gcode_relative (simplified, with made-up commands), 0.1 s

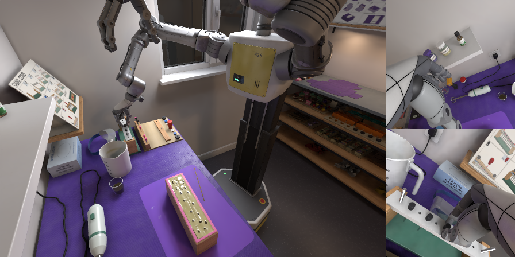R 623 -429 121, 4 1 -100, 97 -25 3, 3, tips 16 37 135, 17 63 136, 7 49 68, -12 47 60. L 675 -6 606, 0 0 -100, -100 0 0, 104, tips 9 10 133, 25 -112 135, 6 -113 135, -11 -113 131. Base. Camera 893 461 687, -54 -61 -58, -74 67 -1

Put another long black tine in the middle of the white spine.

G4 P0
